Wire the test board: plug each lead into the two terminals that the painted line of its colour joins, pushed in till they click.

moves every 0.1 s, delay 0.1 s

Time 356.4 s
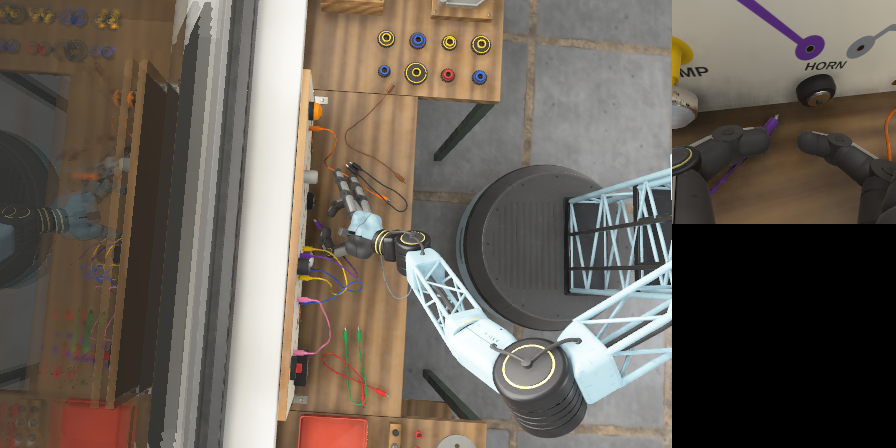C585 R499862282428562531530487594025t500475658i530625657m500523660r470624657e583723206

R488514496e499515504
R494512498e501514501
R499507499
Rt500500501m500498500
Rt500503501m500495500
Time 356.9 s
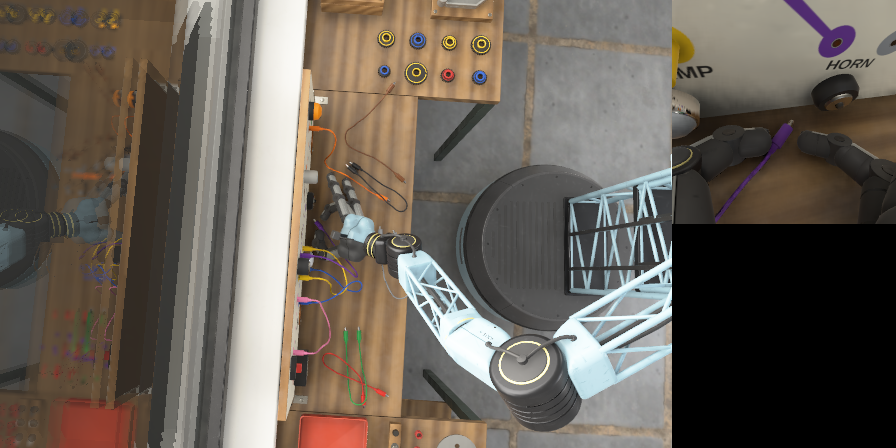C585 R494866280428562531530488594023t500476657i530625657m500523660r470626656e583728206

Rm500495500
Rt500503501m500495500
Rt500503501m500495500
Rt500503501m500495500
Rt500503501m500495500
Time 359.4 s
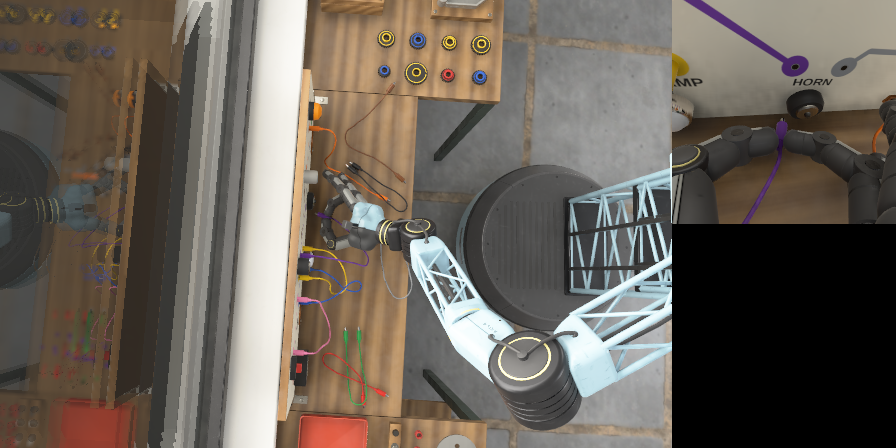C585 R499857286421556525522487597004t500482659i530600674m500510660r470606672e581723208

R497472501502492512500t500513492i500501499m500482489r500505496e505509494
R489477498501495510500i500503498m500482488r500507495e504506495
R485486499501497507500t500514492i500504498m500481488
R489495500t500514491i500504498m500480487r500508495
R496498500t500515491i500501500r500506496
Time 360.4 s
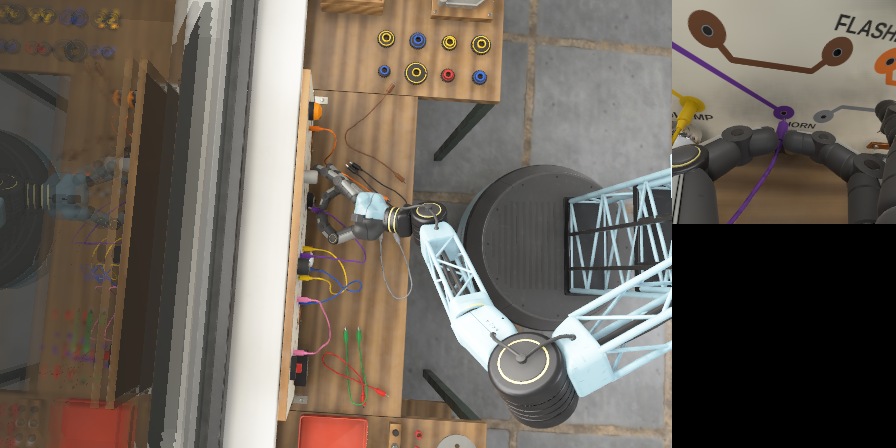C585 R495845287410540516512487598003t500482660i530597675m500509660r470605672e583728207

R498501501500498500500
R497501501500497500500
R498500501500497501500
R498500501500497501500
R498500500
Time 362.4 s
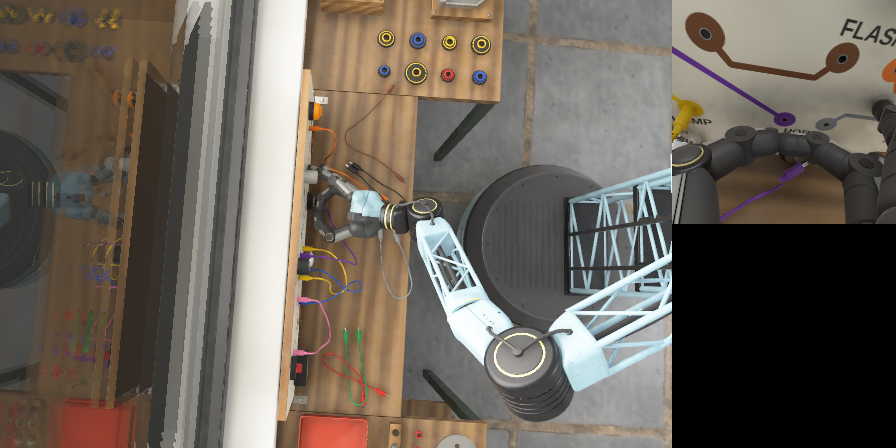C585 R492846287409540513508486599000t500486658i530595676m500503656r470603673e581729210

Rm500477484
hold
Rt500520486
Rt500519486
Rt500516489i500492503m500481487r500501499
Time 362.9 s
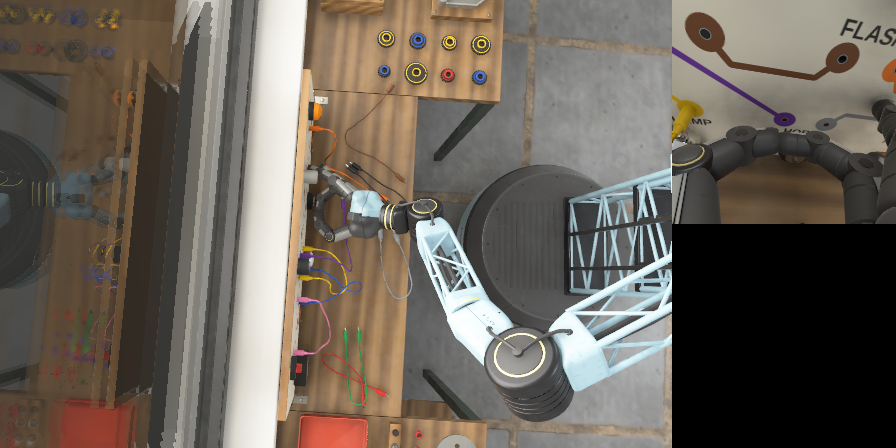C585 R492846287409540513508486599000t500486659i530595676m500503657r470603673e581729210

Rt500512491i500491504m500486491r500498501
Rt500508494m500492495r500497502
Rt500504496i500491503m500497498r500498501e496497506
Rt500500498i500491503m500503502r500501499e493492510
Rt500499498i500498501m500504502r500508495
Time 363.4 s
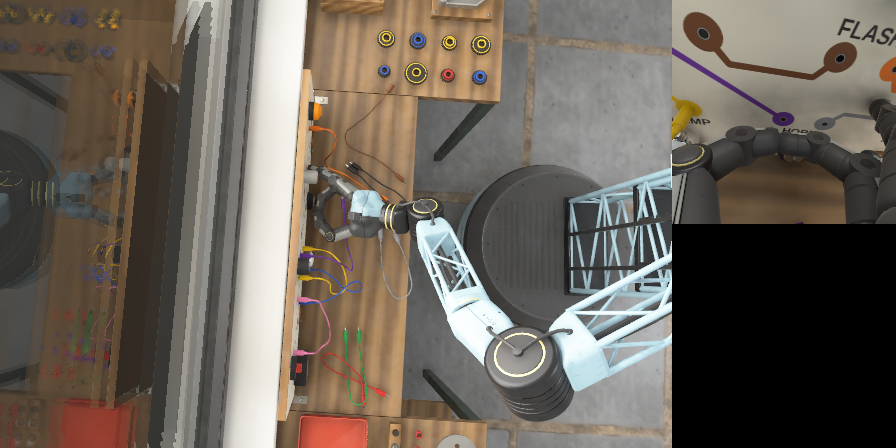C585 R493845288409539514509486599000t500486659i530593677m500504656r470598676e581729210

Ri500507497m500504502r500510494
R500500500500500500500i500512495r500509494
Ri500513494r500507495
Rt500501500i500510494m500499500
Ri500506496r500502499
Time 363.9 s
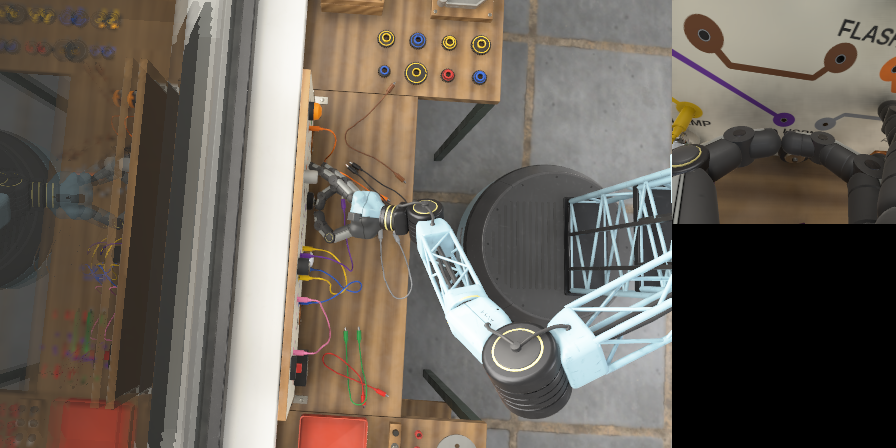C585 R493845288409539514510487599000t500485657i530602673m500508658r470607670e580727211

Rt500502500i500504497m500498500r500500499
Rt500505498i500504497m500493497r500501499
Rt500512493i500502499m500483489r500500499e495492507
Rt500514492i500493504m500480486r500492504e490488516
Rt500509495m500486491r500492505e488485520
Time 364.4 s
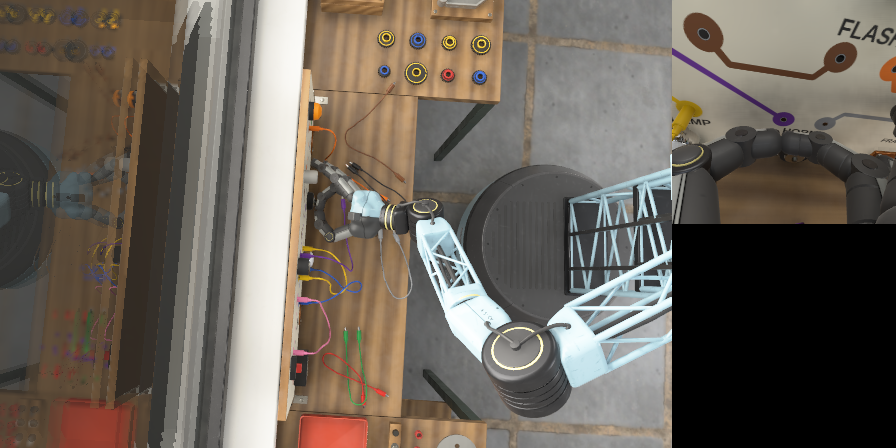C585 R493845288409539514509486599000t500487656i530610668m500505658r470610668e579726213

R500500500t500504498i500492505m500492496r500492505e488484521
Rt500500499i500491504m500498499r500491504e488483522
Rt500497501i500491504m500503501r500491504e488484524
Ri500495502r500496502e489484524
R508498499t500497501i500503499m500504501r500503499
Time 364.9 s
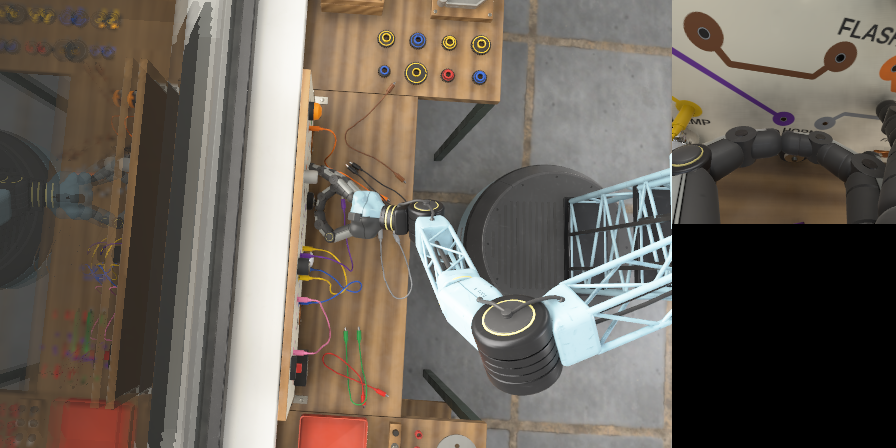C585 R493846288409539514510486599000t500486657i530597675m500506658r470597675e573718224

R523498498500499499500t500492501i500513493m500510502r500513493
R528498500500504497500t500488501i500521488m500516502r500524485
R522498504499510496500m500515501r500520487
R515500507499515495500i500515490m500509500r500514490
R511501507499516495500i500511491r500509493
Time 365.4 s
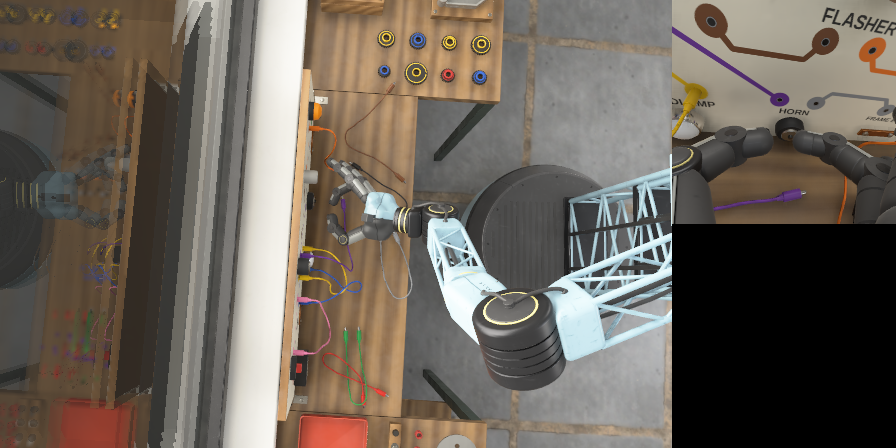C585 R502845288411542520515486598022t500476658i530614666m500521660r470616664e572712225

R509500506498516495500t500499500
R509500507498517495500m500499500
R509500508498517495500t500501500i500504496
R509501507498517495500
R509500507497516495500e505490491
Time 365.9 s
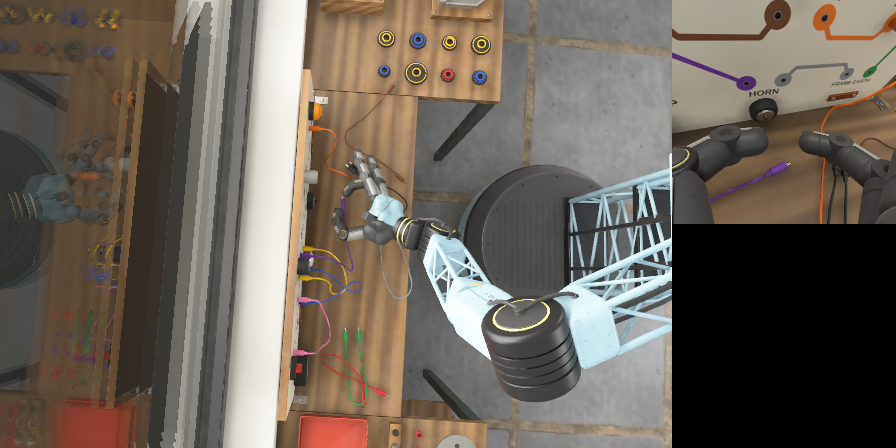C585 R508845293425550542542487590027t500473658i530621660m500524660r470625657e574703223

R509500507497516495500t500501500m500499500e505490491
R509500507497517496500t500501500e505492491
R509500506497517496500
R507501505497517496500
R505502504497516497500
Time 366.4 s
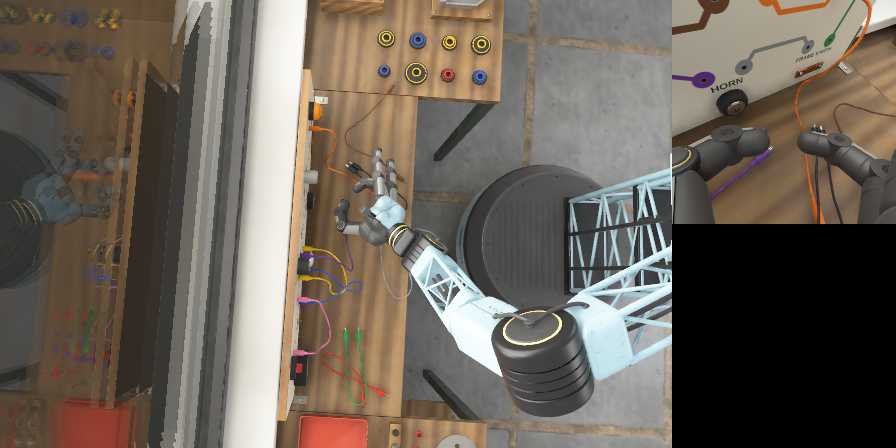C585 R513846297444558559565488575025t500475658i530622660m500523660r470625657e576699219

R503504501497516497500
R501504499496515497500
R499505497496515498500
R499505498497515499500
R499506499497515498500
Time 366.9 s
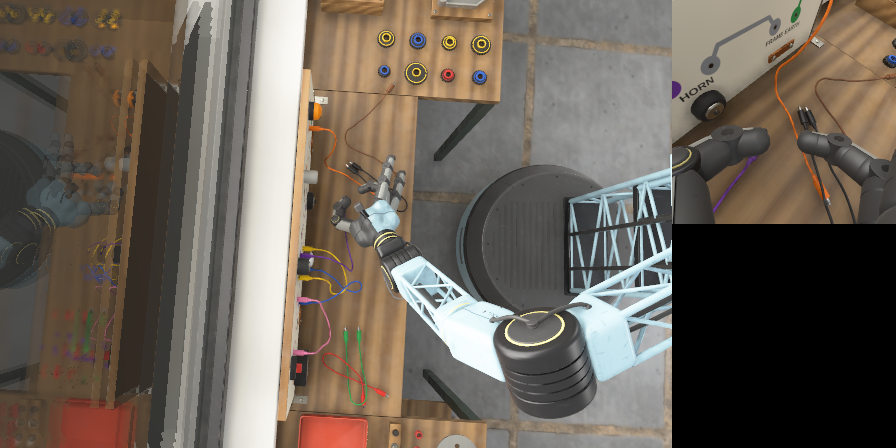C585 R515848297465564568583488554025t500475658i530622660m500523660r470625657e575697221

R499505498496515498500
R499505498496515499500
R499505498496515499500
R499506498496515499500
R499505498495515500500
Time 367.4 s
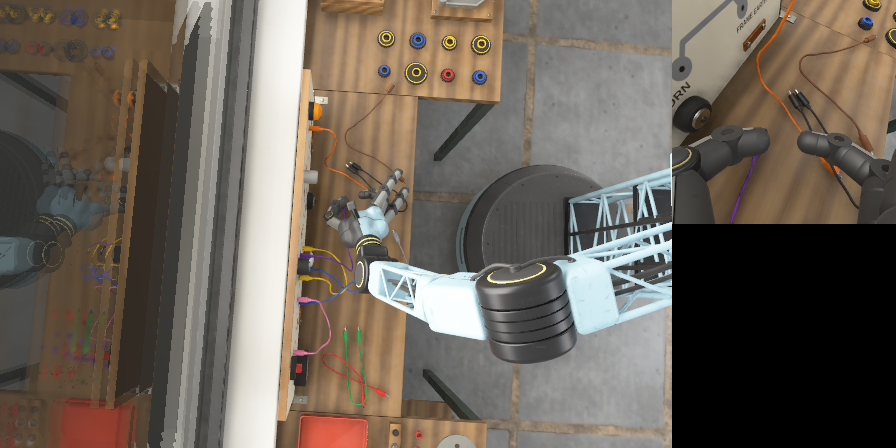C585 R516851296486569571595489530025t500475658i530622660m500523660r470625657e569696238

R498510496496513500500
R495516493497511500500
R493522490498507500500e496526506
R492522490499503500500
R495517492
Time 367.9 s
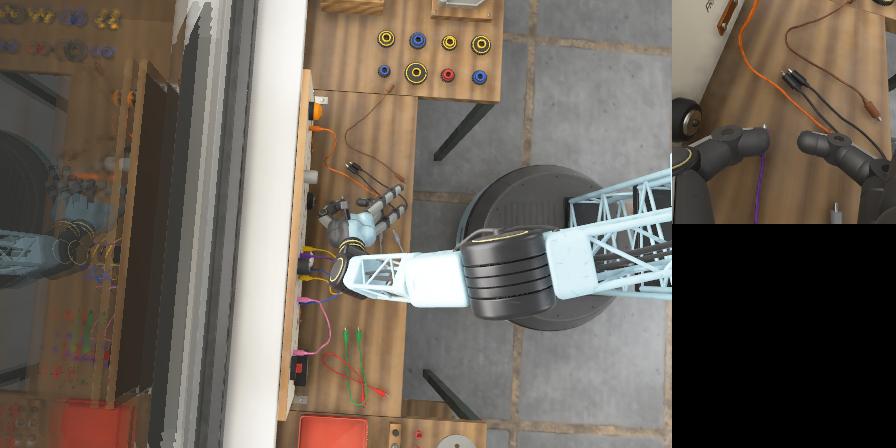C585 R514858293501574568599490510025t500475658i530622660m500523660r470625657e565704248

hold
R499501500
hold
hold
R498504501
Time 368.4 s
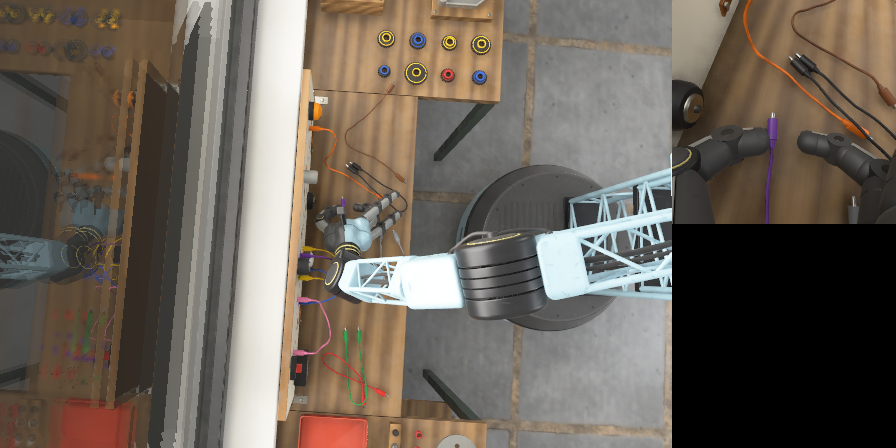C585 R512862291501574568599490509025t500475658i530622660m500523660r470625657e565709248

R494510503500500501500
R494514503
R497513503
R498508501
R500504500i500503497
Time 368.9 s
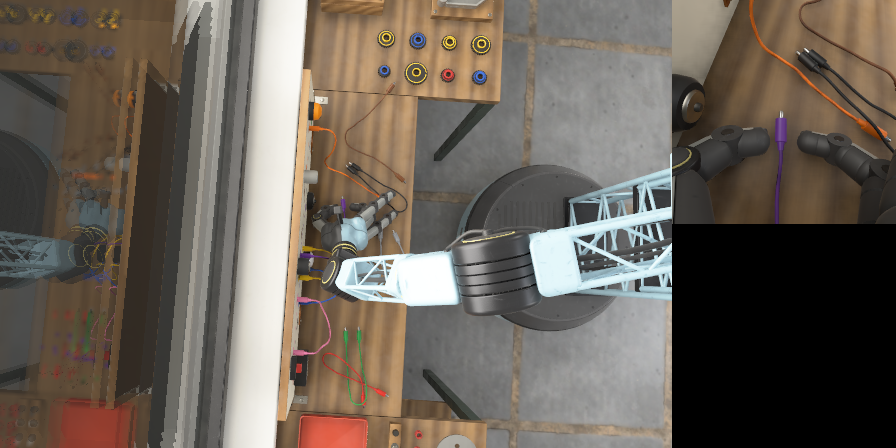C585 R510867292501574568599490509025t500475658i530622660m500523660r470625657e565714249

Rt500503501m500496500
Rt500503501m500495500
Rt500503501m500495500
Rt500503501m500495500
Rt500503501m500495500
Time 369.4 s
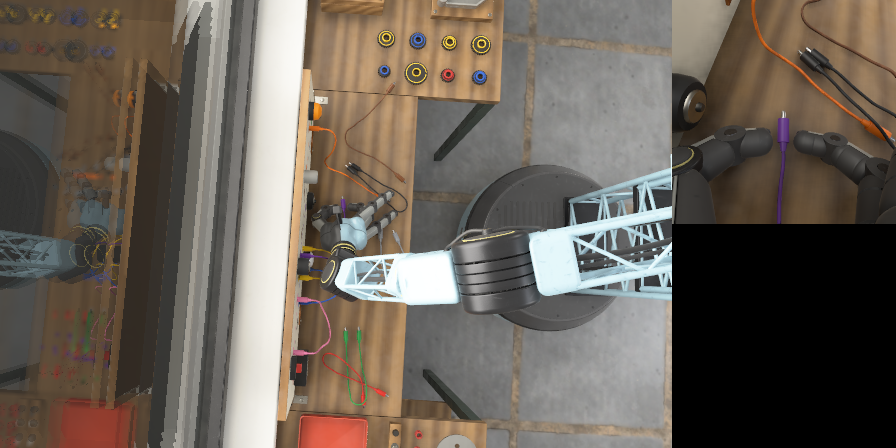C585 R510867292501574567599491509018t500478657i530621660m500519660r470626655e565715249

Rt500503501m500495500
Rt500503501m500495500
Rt500504501m500495500
Rt500504500m500495500
Rt500504500m500495500
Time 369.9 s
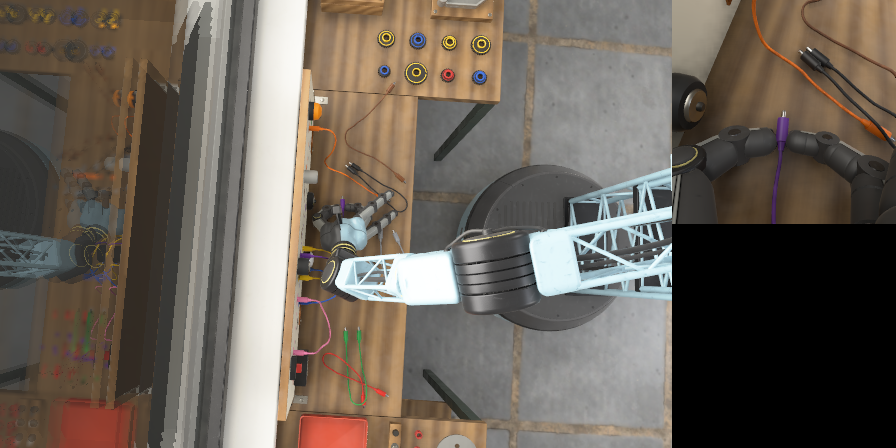C585 R510867292501574567599491509007t500481658i530621660m500512660r470626655e565715249

Rt500500499m500498499
Rt500503498i500502498m500493496r500495504
R502498501t500504498i500500499m500492495r500493506
R501490501t500505498i500499500m500492495r500493506
R500483501500500501500t500506498m500491495r500493506
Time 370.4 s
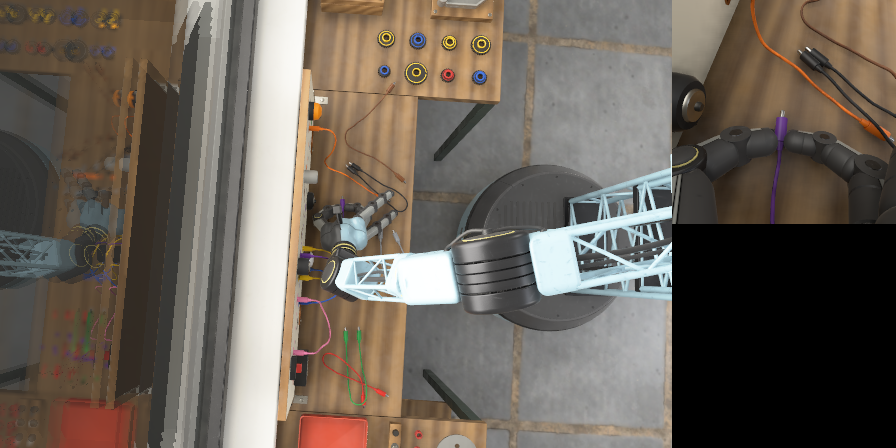C585 R510867292501574567599490509005t500482657i530619662m500510660r470624657e565714249

R500481500i500502499m500490495r500493505
R500486499t500507497i500502498m500490494r500492506
R500494500i500500499m500489494r500492506
Rt500508496i500497502m500488493r500492505
Ri500492505r500492505
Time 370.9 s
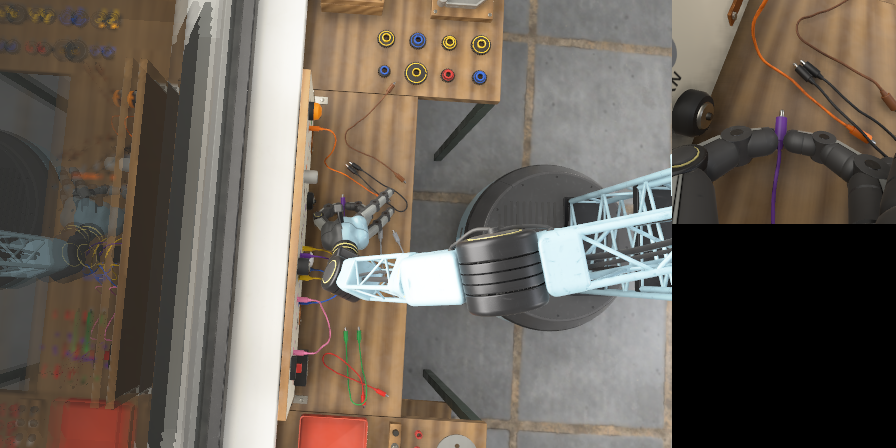C585 R510860292500574567599491509004t500482658i530616664m500510661r470613666e565707249

Ri500492505m500487492r500492505
Rt500509495i500492505m500486491r500492504
Ri500492505m500485491r500492504
Ri500492505r500493503
R504495499500498500500i500492505r500495503
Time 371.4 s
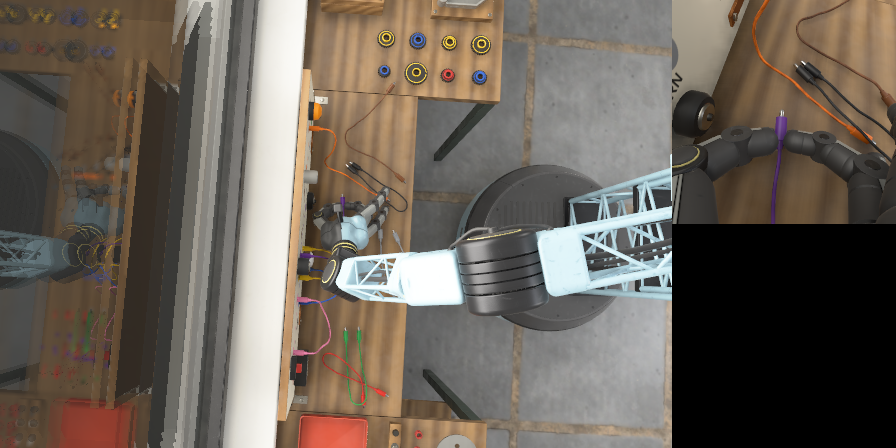C585 R510860292501574567599491509004t500482658i530606670m500510661r470600673e565707249

R513483498500493500500i500493503
R523470497500488499500e510456476
R530461496500484499500e517446465
R533457495500482499500t500510494i500498501m500484490r500499500
R534455495500482499500m500485491
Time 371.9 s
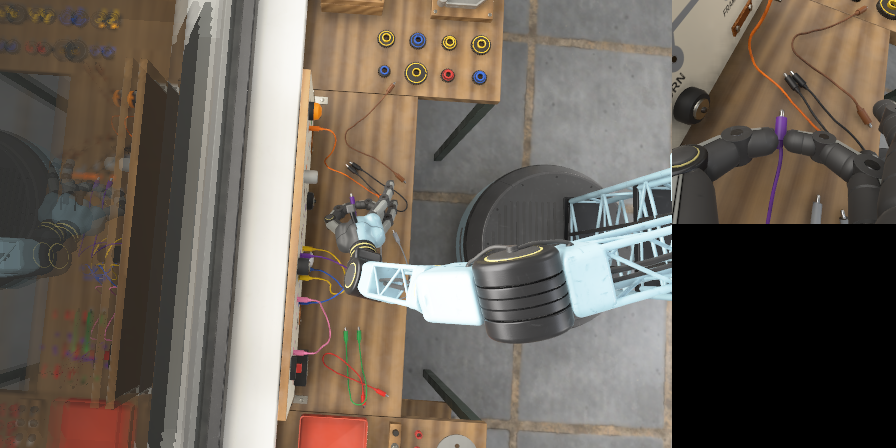C585 R518849291490574567596491525004t500482658i530596675m500509661r470596676e569691240

R533457496500483499500t500511494m500483489
R527464497501484499500t500512493i500499501m500482488r500499500
R522471497501485499500t500510494i500499501m500485490
R515478498501486499500i500499500m500484490
R509484499501487499500m500485491e508482500
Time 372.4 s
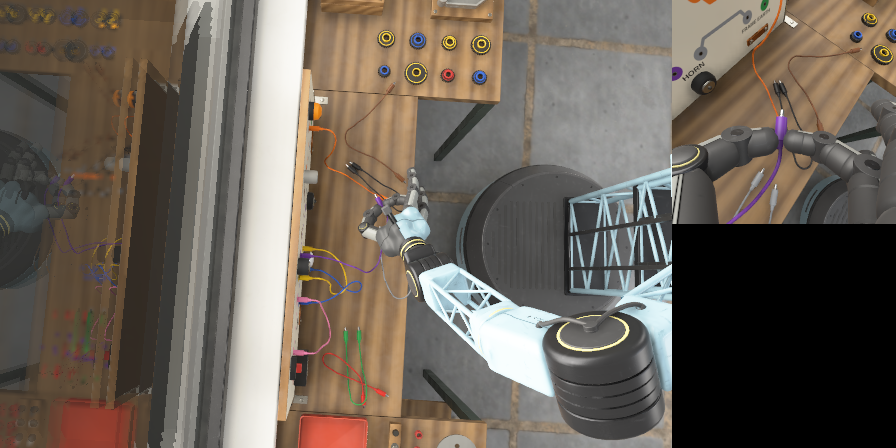C585 R533829289470574560583490554004t500482658i530595677m500510661r470594676e584670218

R503488499501486499500e499481518
R495495500500484499500i500501500m500484490r500501500
R487502498500482500500t500512493m500481487
R478512499500481500500t500514491m500478485
R469520499500481500500t500516490m500476482
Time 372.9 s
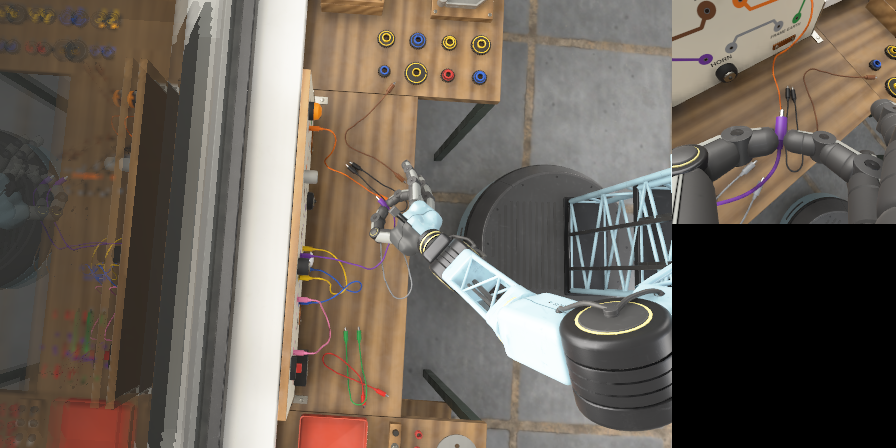C585 R533824288456574551565488575004t500482658i530595676m500510661r470595676e584662226

R462526500500481499500t500517489m500474481
R460529501500481499500t500519488i500501499m500472479r500501500
R459529501500480500500e479528536
R459528502499481501500m500471478e481528536
R461524501499485501500t500520487m500470478e484526533
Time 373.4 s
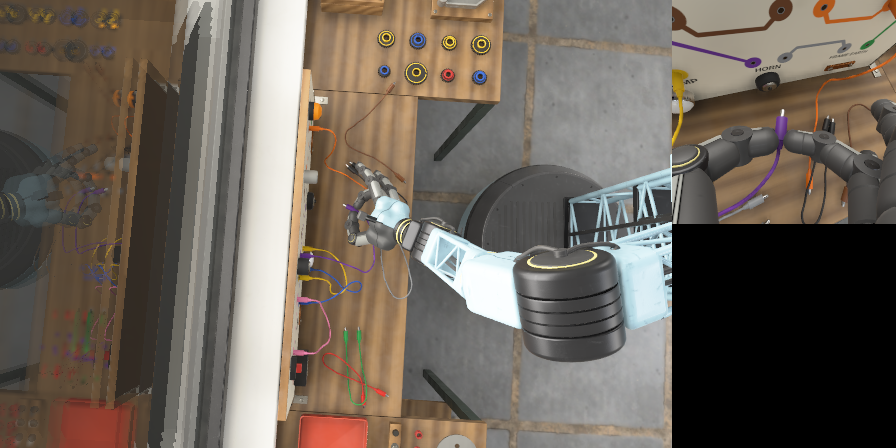C585 R516835287444574536539486591004t500483659i530595676m500510661r470595676e573674242

R465519501500489500500e488521527
R471512502500493500500e493514516
R478506501t500520486i500499501m500470476r500499500e496509510
R487502501e498504506
Rt500517488i500497501m500474480r500498501e499502503
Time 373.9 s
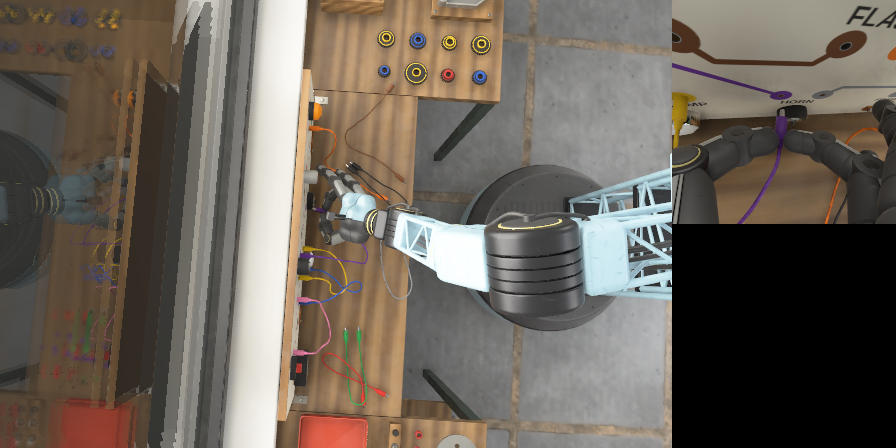C585 R497845287437574523519486597003t500483659i530596676m500509661r470596676e568683252

Rt500514491i500494502m500478485r500494502
Rt500511493m500483489
Rt500510494i500499501m500484490r500498501
R498500500i500502499r500502499
R494501500500499501500
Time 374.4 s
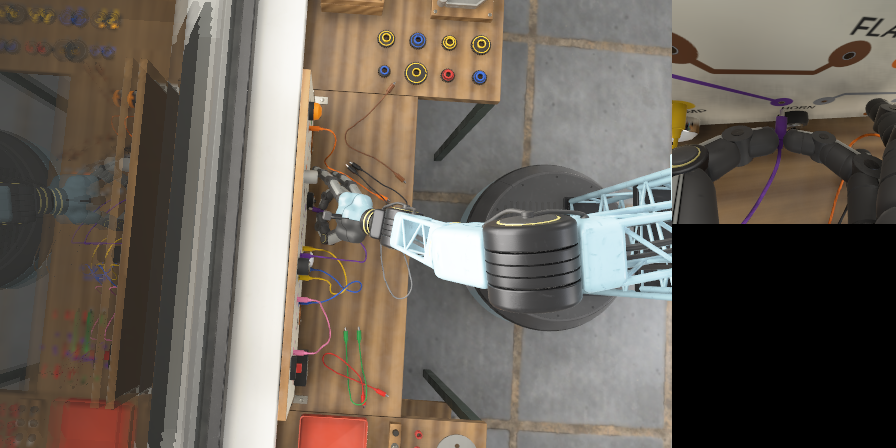C585 R495846288437574523519486597004t500483659i530590678m500509661r470590678e567684253

R492500501
R494499501i500502499r500502499
R497498500501499504500
R499499500501498508500
R501501500502497511500t500512492i500501500m500481487r500502500
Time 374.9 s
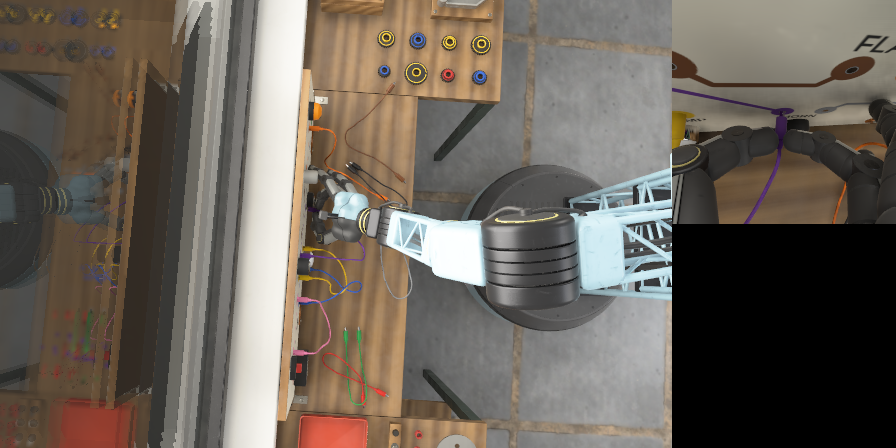C585 R493845288435572523518486597004t500483659i530593677m500509661r470593677e567685253

R501501501502497513500t500510494m500484490r500501500e496520498
R501502501502496514500t500511493m500483489
R501501501502496514500t500513491m500480486
R501502502502496514500t500511493i500499500m500483489r500499500
R501501502502496514500m500484490
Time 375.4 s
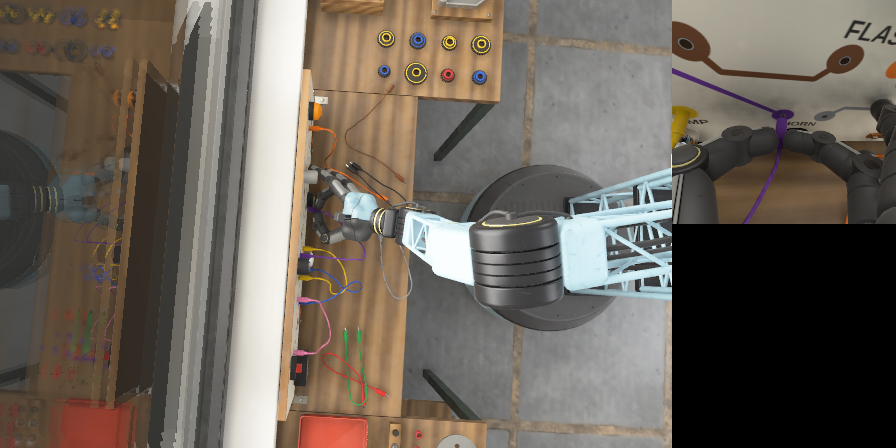C585 R493845288419555520515487598004t500482659i530594676m500509661r470594677e565695253

R501501501502496515500m500483489e498531496
R500502501502497515500t500513492i500501500m500480487r500501500
R500503501502497514500t500515490m500477484
R500501502502496514500t500514491m500478485r500499500
R499502502501496515500t500512492i500499501m500481487
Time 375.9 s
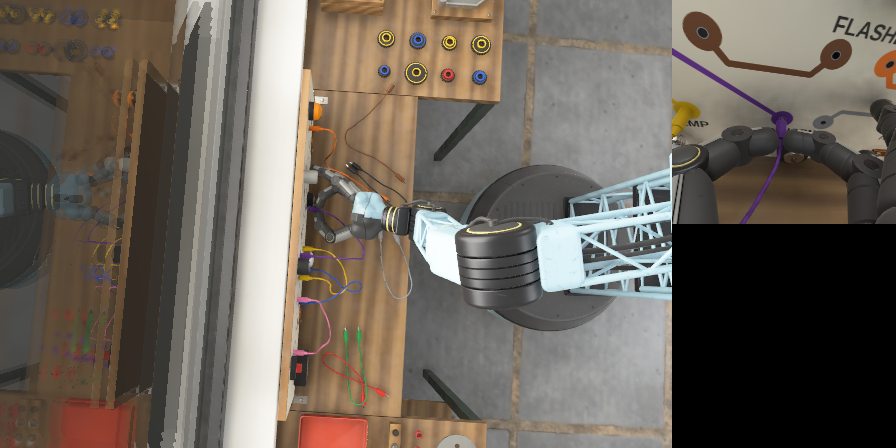C585 R493846288407533516512487598004t500483659i530594676m500509661r470594676e564710252

R499502502501497515500t500513492i500499500m500480487r500499500
R498502502502498515500t500515490m500477484r500501500
R498502502502498515500t500517489m500475482
R498502501501498514500t500519488i500501500m500472479r500501500e505536501
R498501501501499512500t500520486m500470476
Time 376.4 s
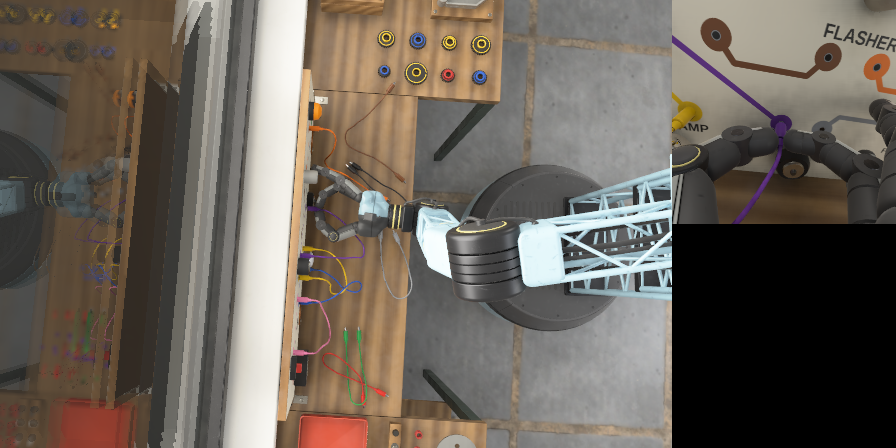C585 R493846289401507511510486599004t500483659i530593677m500509661r470594677e564729254

R498501501501499508500i500501500
Rt500521486m500469476
R498500501500500501500
hold
hold
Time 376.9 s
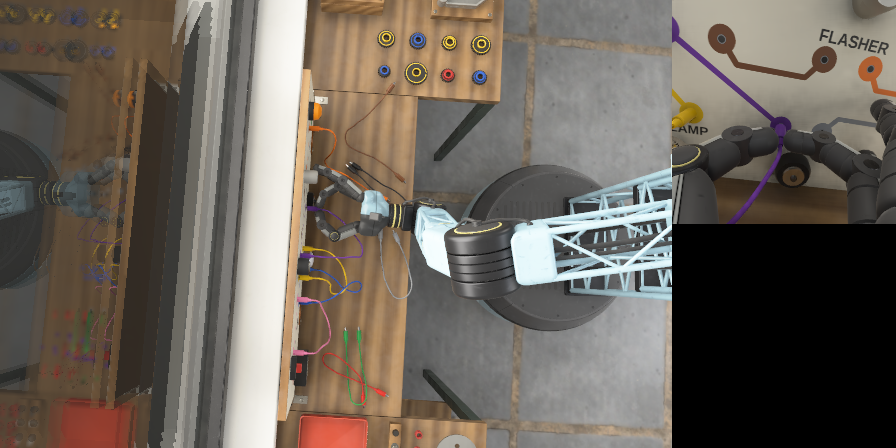C585 R493846289401495509510487599004t500483659i530594677m500509661r470594677e566737255

R496500501
R493499502
R490499502
R488499503
R490500502
